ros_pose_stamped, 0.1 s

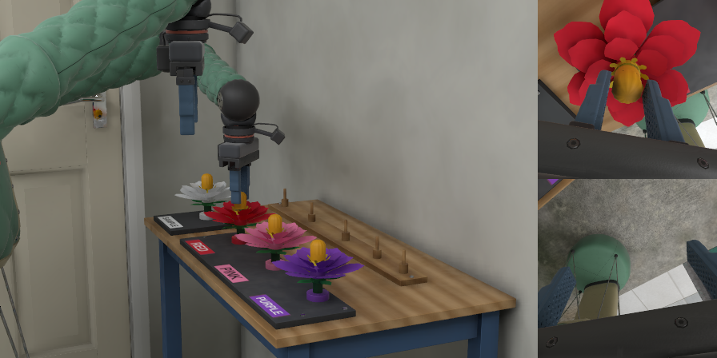R 547 -373 362, 0 0 -100, 0 -100 0, 110. L 626 161 116, 0 0 -100, -41 -91 0, 33. Camera 612 -1721 565, 4 98 -21, 100 -4 -1
right_pose: {position: {x: 0.5471, y: -0.3725, z: 0.3617}, orientation: {x: 1.000, y: 0.000, z: -0.001, w: 0.000}}
right_gripper: {position: 0.1100}
left_pose: {position: {x: 0.6264, y: 0.1606, z: 0.1157}, orientation: {x: -0.978, y: 0.210, z: 0.001, w: 0.002}}
left_gripper: {position: 0.0326}

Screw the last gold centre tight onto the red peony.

right_pose: {position: {x: 0.5470, y: -0.3722, z: 0.3618}, orientation: {x: 1.000, y: 0.000, z: -0.001, w: 0.001}}
left_pose: {position: {x: 0.6270, y: 0.1608, z: 0.1154}, orientation: {x: -0.999, y: -0.037, z: -0.001, w: -0.002}}
